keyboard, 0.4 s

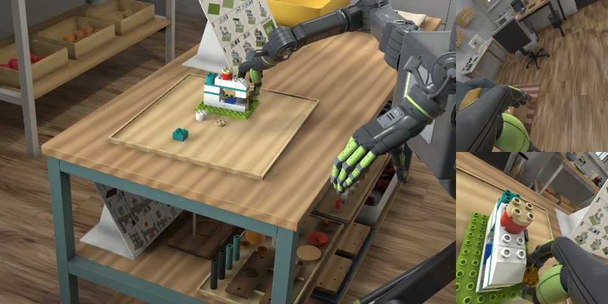R 100 876 1929, 0 100 -1, -66 1 75, 24, tips 16 26 124, 25 65 125, 7 65 125, -10 43 56, -22 42 51. L 269 618 1040, 0 100 0, 98 0 19, 96, tips 15 12 123, 21 -106 124, 4 -106 125, -13 -107 122, -28 -104 102. Base. Camera 912, 2 49 87, 100 -4 0

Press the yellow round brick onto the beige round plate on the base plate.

R> r20 z5 thumb -3 -22 5 index 2 13 3 middle 1 11 3
